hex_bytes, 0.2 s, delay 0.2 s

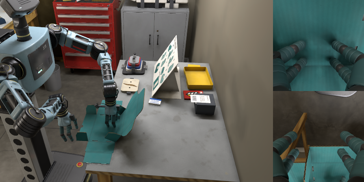R -361 993 1022, 16 99 -1, 8 0 100, 75, tips 19 -45 131, 19 46 131, -19 45 131, -19 -47 131. L -148 1010 1126, 0 100 0, 10 0 100, 44, tips 19 31 130, 19 -30 130, -19 -30 130, -19 30 130. Base. Camera 1826, 0 58 82, 100 1 0

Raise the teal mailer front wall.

7AC8C28A280567380388C8008387FA8007987FA8007927FA8008587FA800800800800800800854800800800800800800800800800800800800800800800
